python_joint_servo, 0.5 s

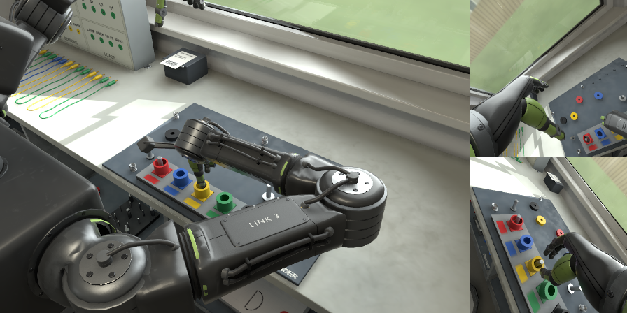R joints 91 34 -96 126 51 -65 66, 409 -10 88, 3 3 -100, 81 58 4, 28, tips 15 25 124, 23 68 125, 6 68 125, -10 40 61, -22 41 54. L joints 111 19 -56 83 70 -116 55, 490 86 425, 0 0 -100, -100 0 0, 96, tips 15 12 123, 21 -106 124, 4 -106 125, -13 -107 122, -28 -104 102. Torso joints 396. Base. Camera -62 -485 709, 59 48 -65, 61 -79 -2
right.servo_j([1.580, 0.594, -1.673, 2.197, 0.898, -1.141, 1.151])
right.gripper.move(0.028)
right.move_thumb(0.015, 0.025, 0.124)
right.move_index(0.023, 0.068, 0.125)
right.move_middle(0.006, 0.068, 0.125)
right.move_ring(-0.010, 0.040, 0.061)
right.move_little(-0.022, 0.041, 0.054)
left.servo_j([1.939, 0.336, -0.975, 1.456, 1.220, -2.017, 0.958])
left.gripper.move(0.096)
left.move_thumb(0.015, 0.012, 0.123)
left.move_index(0.021, -0.106, 0.124)
left.move_middle(0.004, -0.106, 0.125)
left.move_ring(-0.013, -0.107, 0.122)
left.move_little(-0.028, -0.104, 0.102)
torso.move(0.396)
base.move(0.000, 0.000, 0.000)

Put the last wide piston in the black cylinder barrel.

right.servo_j([1.624, 0.812, -1.697, 2.013, 1.214, -0.909, 0.607])
right.gripper.move(0.026)
right.move_thumb(0.015, 0.026, 0.124)
right.move_ring(-0.010, 0.040, 0.065)
right.move_little(-0.021, 0.039, 0.060)
left.servo_j([1.928, 0.342, -0.977, 1.472, 1.219, -2.015, 0.966])
torso.move(0.401)
